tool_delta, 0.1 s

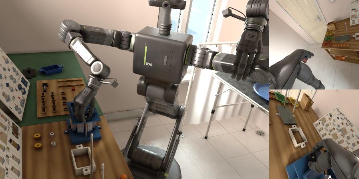R -161 683 980, 0 100 1, -59 0 -81, 29, tips 15 24 125, 24 68 126, 6 69 125, -10 40 66, -21 39 59. L 389 340 838, 0 100 0, 40 0 91, 96, tips 15 12 123, 21 -106 124, 4 -106 125, -13 -107 122, -28 -104 102. Base. Camera 816, 4 47 88, 100 -8 0

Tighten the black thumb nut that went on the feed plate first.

R499501500500500500492t500506500i500494500m500495500l500500500 L500500500 B500500500
